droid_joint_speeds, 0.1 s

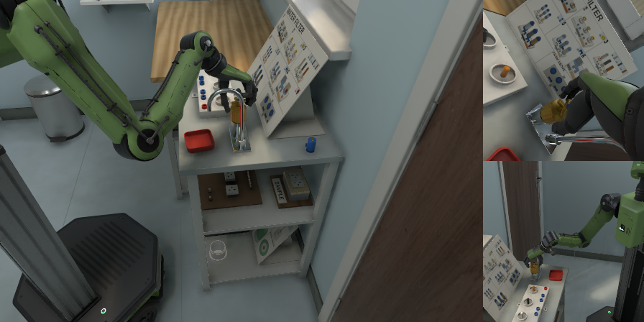R joints 8 26 115 -92 22, 483 -346 108, -8 -21 -97, 92 -39 1, 56, tips 15 11 125, 24 82 125, 6 82 125, -10 40 67. Torso joints 699. Base. Camera -195 -845 664, 59 42 -68, 59 -81 1

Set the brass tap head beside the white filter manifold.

[-0.06, -0.01, -0.03, 0.11, 0.00, 0.41, 0.000, 0.000, 0.000, 0.000, 0.000, 0.000, 0.000, 0.000, 0.000, 0.000, 0.000, 0.000, 0.000, 0.000, 0.000, 0.00]
